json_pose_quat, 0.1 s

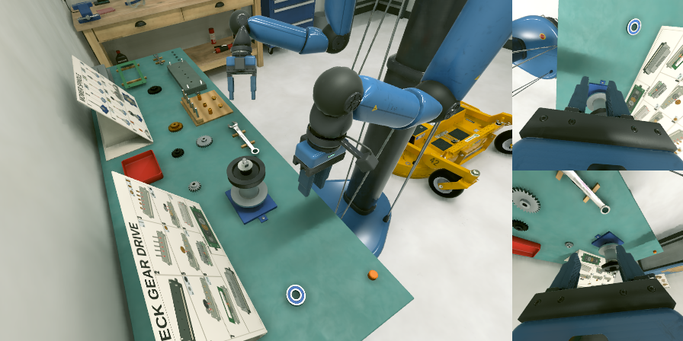R 415 -242 214, 33 47 -82, -82 57 0, 64. L 471 198 232, 11 0 -99, 99 5 11, 33. Base. Camera 722 446 673, -29 -60 -75, -86 50 -7
{"right": {"position": [0.415, -0.242, 0.214], "rotation": [0.265, -0.442, 0.846, 0.138], "gripper": 0.064}, "left": {"position": [0.471, 0.198, 0.232], "rotation": [0.039, 0.686, 0.725, 0.037], "gripper": 0.033}, "base": [0.000, 0.000, 0.000]}

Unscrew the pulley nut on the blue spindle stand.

{"left": {"position": [0.492, 0.149, 0.254], "rotation": [0.054, 0.819, 0.568, 0.058]}}
